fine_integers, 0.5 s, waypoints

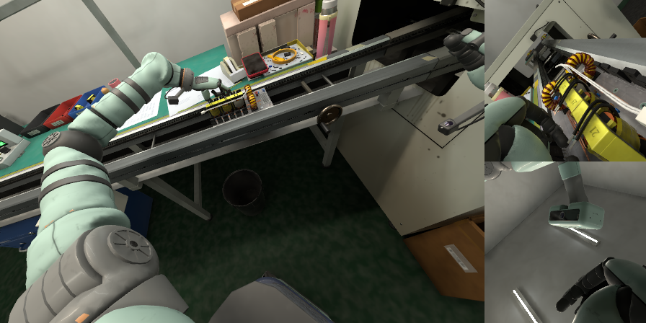R 606 -7 959, 11 88 47, -84 -17 52, 9, tips 13 24 104, 13 55 105, 6 36 62. L 601 455 790, 16 -13 -98, -68 70 -21, 2, tips 15 -27 90, 15 -52 92, 3 -31 53. Camera 290 55 1100, 35 50 -79, 55 -79 -27
60592,-658,95895,-5053,11783,18328,880,1258,2435,10424,1303,5511,10527,566,3639,6171,60135,45518,78994,-11390,28023,-2822,247,1488,-2658,9050,1480,-5213,9170,291,-3116,5287

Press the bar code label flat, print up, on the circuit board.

60602,-641,95889,-5050,11784,18330,927,1270,2498,10424,1259,5562,10455,564,3644,6188,59877,46031,78427,-11401,28042,-2811,253,1496,-2687,9088,1435,-5213,9160,294,-3119,5279
